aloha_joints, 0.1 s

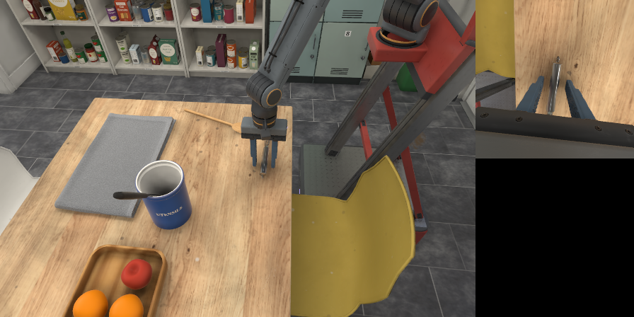R joints -43 44 101 4 35 -48, 481 416 18, -2 3 -100, 100 -4 -2, 48. Torso joints 606. Camera 452 1080 779, 11 -66 -74, -99 -12 -4
[-0.751, 0.763, 1.765, 0.066, 0.603, -0.832, 0.38, 0.606]

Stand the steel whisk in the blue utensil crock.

[-0.751, 0.767, 1.765, 0.068, 0.598, -0.834, 0.38, 0.606]
